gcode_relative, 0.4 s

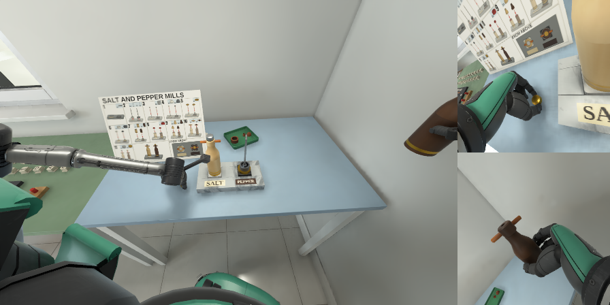R 486 -267 354, 67 66 -34, 71 -70 6, 47, tips 15 14 124, 21 75 125, 4 75 125, -13 73 121, -28 90 109. L 367 344 16, 0 -1 -100, -59 -81 0, 10, tips 15 -28 124, 15 -64 125, 7 -44 74, -10 -40 66, -21 -39 59. Base. Head 21 40. Camera 113 31 528, 66 28 -70, 36 -93 -3

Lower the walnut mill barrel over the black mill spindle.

T1 G91 G1 X0.0 Y0.0 Z0.0 A0.0 B0.0 C0.0 S31.7
T2 G91 G1 X0.0 Y0.0 Z0.0 A0.0 B0.0 C0.0 S0.0
T2 M100 (thumb) 0.4 -7.9 -2.8
T2 M100 (index) 1.0 6.5 -2.9
T2 M100 (middle) 0.1 -0.2 -3.7
T2 M100 (ring) 0.0 0.0 -2.9
T2 M100 (little) 0.6 0.0 -2.3
